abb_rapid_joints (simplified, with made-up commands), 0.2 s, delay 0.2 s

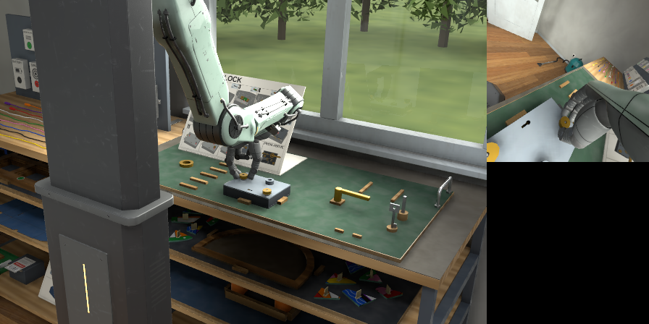R joints 0 20 72 36 -101 -102, 541 115 64, 0 0 -100, -28 96 0, 22, tips 19 35 149, 31 76 150, 8 76 150, -13 48 80. Torso joints 824. Base. Camera -799 -758 735, 78 51 -37, 55 -83 1
MoveAbsJ [-0.3,19.8,72.4,36.0,-101.5,-101.6], v10, fine, tool0;
g_MoveTo 21.9;
Set_thumb [19.0,35.1,148.9];
Set_index [30.9,76.4,149.9];
Set_middle [8.1,75.9,150.1];
Set_ring [-13.4,48.1,80.1];
Set_torso [823.5];
Set_base [0.0,0.0,0.0];

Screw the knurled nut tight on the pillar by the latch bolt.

MoveAbsJ [1.2,12.8,82.2,37.2,-91.8,-84.1], v200, fine, tool0;
g_MoveTo 16.0;
Set_thumb [19.5,37.2,148.6];
Set_index [30.7,73.9,149.7];
Set_middle [8.1,67.9,150.2];
Set_ring [-13.3,48.1,80.2];
